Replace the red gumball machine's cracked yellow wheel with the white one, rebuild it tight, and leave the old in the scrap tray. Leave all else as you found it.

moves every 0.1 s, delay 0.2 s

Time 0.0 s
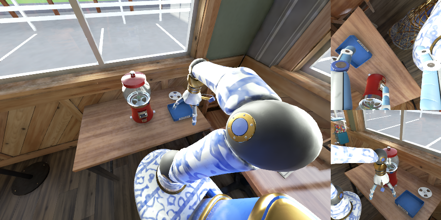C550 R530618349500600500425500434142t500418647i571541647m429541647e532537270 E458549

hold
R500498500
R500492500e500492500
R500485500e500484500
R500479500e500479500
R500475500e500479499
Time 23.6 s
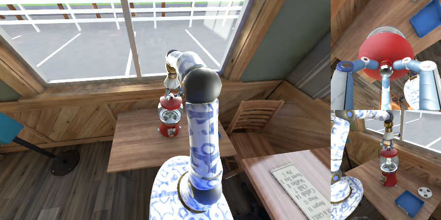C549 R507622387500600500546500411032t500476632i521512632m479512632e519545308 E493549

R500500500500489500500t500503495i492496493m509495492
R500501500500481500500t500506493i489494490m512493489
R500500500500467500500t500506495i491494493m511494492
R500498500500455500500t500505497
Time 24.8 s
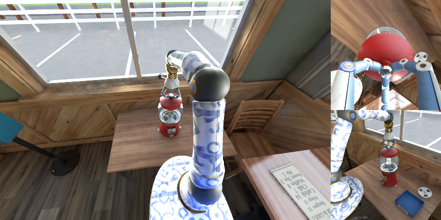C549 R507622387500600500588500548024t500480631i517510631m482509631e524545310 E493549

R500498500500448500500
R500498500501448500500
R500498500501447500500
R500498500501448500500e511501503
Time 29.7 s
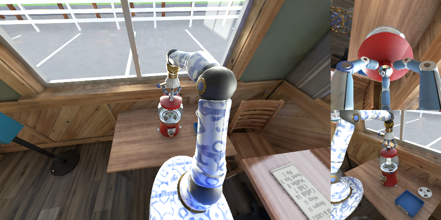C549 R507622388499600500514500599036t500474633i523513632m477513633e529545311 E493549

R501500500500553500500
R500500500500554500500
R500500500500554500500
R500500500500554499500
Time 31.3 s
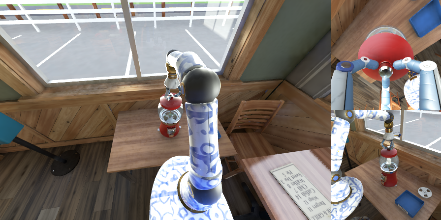C549 R507622388500600500546500411036t500474633i523513632m477513633e519545309 E493549

R500499500500497500500t500506500i494497500m505497500
R500499500500496500500t500503498i495497498m505497497
R500500500501490500500t500506495i491495493m510494492
R500500500501481500500t500507495i489493492m512493491
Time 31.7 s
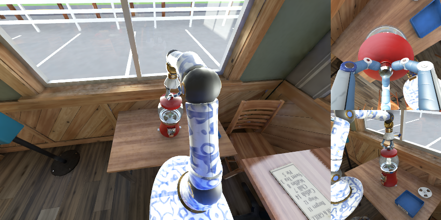C549 R507622387500600500548500412026t500480633i519511633m482511633e519545309 E493549

R500499500500467500500i491494494
R500498500500454500500m511494493
R500498500501449500500t500507496i491494494
R500498500501448500500t500508495i489493492m513493491
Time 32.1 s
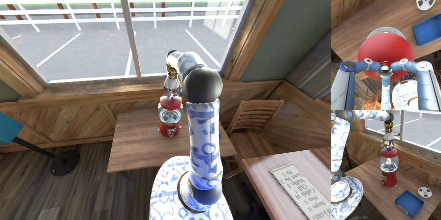C549 R507623387500600500572500430024t500480631i517510631m482510632e520545309 E493549

R500498500500448500500t500509494i487492491m515492489
R500498500500448500500t500510493i487492490
R501498500501448500500
R501498500501447500500
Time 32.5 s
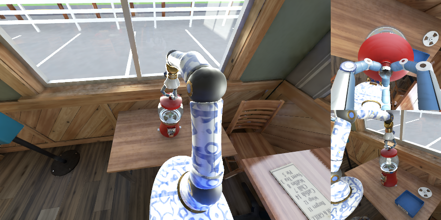C549 R507622387500600500600500491024t500480632i517510631m482510632e523545309 E493549

R501498500500448500500
R501498500500448501500
R501498500501448501500e511501502
R501498500501449500500
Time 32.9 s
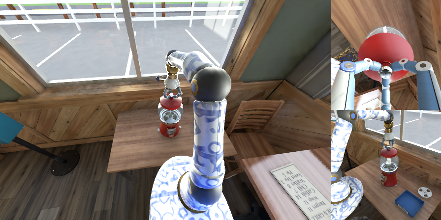C549 R507622387500600500570500572023t500480631i517510631m482510632e526545310 E493549

R501498500501448500500
R501498500500448500500
R501498500500448500500
R501498500501449501500
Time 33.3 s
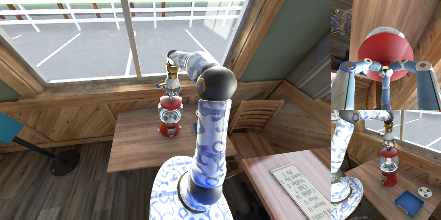C549 R507622387500600500498500600023t500480631i517509631m483510632e530545311 E493549

R501498500501448501500
R501498500500448500500
R501497500500448500500
R501497500501448500500e512503504
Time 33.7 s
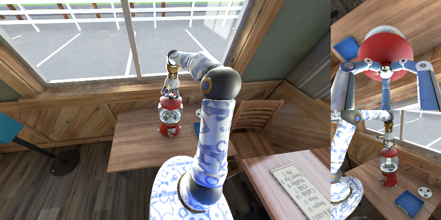C549 R507622387500600500428499569023t500480631i518510631m483510632e533546311 E493549

R501497500501448500500
R500497501500448500500
R500497501500448500500t500510494i486492490m515490489
R500497500501448501500
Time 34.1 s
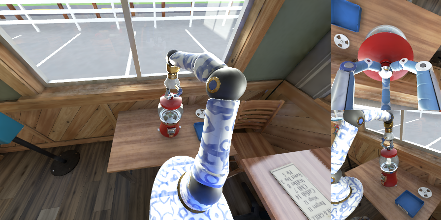C549 R507622387500600500400500498023t500480631i517510631m483510632e537547313 E493549

R500497500501448501500
R500497501500448500500
R500497501500448500500
R500497500501451500500
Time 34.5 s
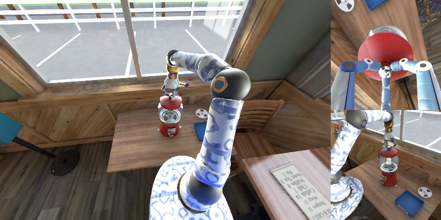C549 R507622387500600500431500428023t500480632i517510631m483510632e542549314 E493549

R500497500501470500500
hold
hold
R500497500500500500500
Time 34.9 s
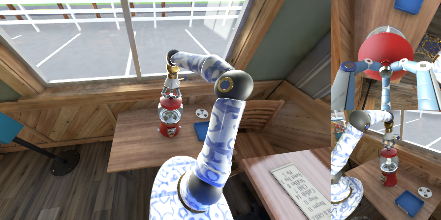C549 R507622387500600500486500401023t500481632i517510631m483510632e545551316 E493549

hold
hold
R500500500500500500500
hold
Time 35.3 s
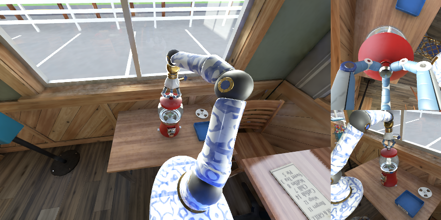C549 R507622387500600500491500400023t500481632i517510631m483510632e545551316 E493549

hold
hold
R500500500500500500500
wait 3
Rt500509494i487492491m514490489
R500499500500502500500t500505497i493496496m507495495
R500498500499504500500t500499500i499500500m501500500
